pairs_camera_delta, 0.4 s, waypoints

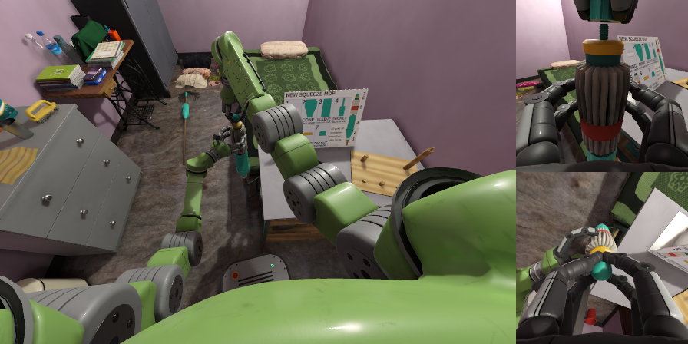R -90 -230 738, 0 51 86, 84 -46 28, 0, tips 19 -5 144, 18 6 143, -18 11 145, -18 -14 146. L -95 -172 825, 60 -64 49, 80 52 -30, 65, tips 19 40 146, 18 -41 146, -18 -40 146, -18 41 146. Base. Camera 1602, 0 -51 -86

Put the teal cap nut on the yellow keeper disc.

R: position x=-1 y=+3 z=+8 thumb thumb_x=-1 thumb_y=+4 thumb_z=-2 index index_x=+0 index_y=-8 index_z=-4 middle middle_x=+0 middle_y=-13 middle_z=-6 ring ring_x=+0 ring_y=+15 ring_z=-6 | L: position x=-1 y=+8 z=+10 rotation rx=-0.8 ry=-0.3 rz=+0.1 grip=-15 thumb thumb_x=+0 thumb_y=-40 thumb_z=-14 index index_x=+0 index_y=+56 index_z=-25 middle middle_x=+0 middle_y=+56 middle_z=-25 ring ring_x=+0 ring_y=-56 ring_z=-25 | base forward=+0 left=+0 turn_left=+0.0
